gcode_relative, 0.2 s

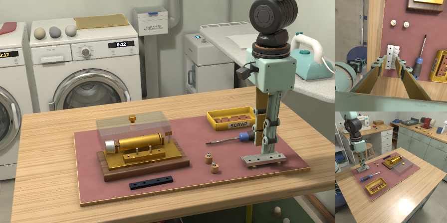R 312 -416 78, 0 -2 -100, 3 -100 2, 34. Camera 755 580 652, -17 -90 -41, -98 20 -3

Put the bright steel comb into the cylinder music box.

G91 G1 X-0.1 Y6.7 Z-6.9
